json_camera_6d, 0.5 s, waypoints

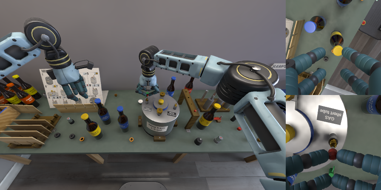R 24 -4 568, -1 71 71, -100 -3 1, 8, tips 18 -13 108, 19 11 108, -19 5 107, -19 -10 107. L -260 -5 422, 0 70 71, 42 64 -64, 22, tips 19 20 131, 19 -19 131, -19 -19 131, -19 19 131. Base. Head 0 45. Camera 1368, 0 -70 -71
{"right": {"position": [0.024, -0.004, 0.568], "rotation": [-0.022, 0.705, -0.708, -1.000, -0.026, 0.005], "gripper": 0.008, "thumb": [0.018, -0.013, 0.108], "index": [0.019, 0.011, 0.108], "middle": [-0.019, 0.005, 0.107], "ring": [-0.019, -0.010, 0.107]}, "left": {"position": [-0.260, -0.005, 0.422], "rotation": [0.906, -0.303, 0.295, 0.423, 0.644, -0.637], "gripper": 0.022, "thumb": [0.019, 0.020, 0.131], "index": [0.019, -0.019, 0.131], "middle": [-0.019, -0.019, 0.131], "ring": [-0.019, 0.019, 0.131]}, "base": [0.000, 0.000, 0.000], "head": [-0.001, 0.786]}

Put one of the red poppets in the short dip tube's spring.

{"right": {"position": [0.023, 0.005, 0.578], "rotation": [-0.022, 0.711, -0.703, -1.000, -0.025, 0.006], "gripper": 0.000, "thumb": [0.018, -0.011, 0.107], "index": [0.019, 0.008, 0.106], "middle": [-0.019, 0.004, 0.106], "ring": [-0.019, -0.010, 0.106]}, "left": {"position": [-0.260, -0.005, 0.422], "rotation": [0.906, -0.303, 0.296, 0.423, 0.644, -0.637], "gripper": 0.022, "thumb": [0.019, 0.019, 0.131], "index": [0.019, -0.019, 0.131], "middle": [-0.019, -0.018, 0.131], "ring": [-0.019, 0.019, 0.131]}, "base": [0.000, 0.000, 0.000], "head": [-0.001, 0.786]}
